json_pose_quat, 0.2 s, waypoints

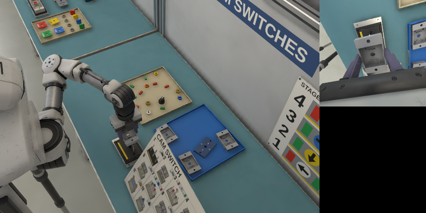R 524 51 123, 0 0 -100, 99 17 0, 56. Base. Camera 402 -658 1153, 22 60 -77, 94 -34 0
{"arm": {"position": [0.524, 0.051, 0.123], "rotation": [0.001, -0.645, -0.764, 0.002], "gripper": 0.056}, "base": [0.000, 0.000, 0.000]}

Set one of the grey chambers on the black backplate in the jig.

{"arm": {"position": [0.525, 0.052, 0.118], "rotation": [0.004, -0.645, -0.764, -0.001], "gripper": 0.051}}
